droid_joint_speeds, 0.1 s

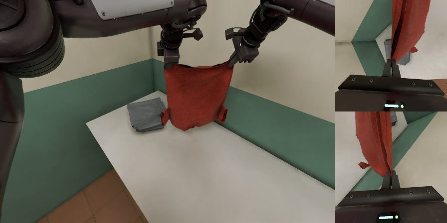R joints 131 25 -121 54 -67 26 24, 725 -244 469, 56 10 -82, 81 14 57, 3. L joints 138 -6 -128 54 -69 30 69, 676 29 470, 56 10 -82, -81 -14 -57, 3. Torso joints 737. Base. Head 3 39. Camera 143 3 659, 77 4 -63, 5 -100 0

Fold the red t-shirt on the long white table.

[0.00, 0.00, 0.00, 0.00, 0.00, 0.00, 0.00, 0.95, 0.00, 0.00, 0.00, 0.00, 0.00, 0.00, 0.00, 1.00, 0.000, 0.000, 0.000, 0.00, 0.00, 0.00]
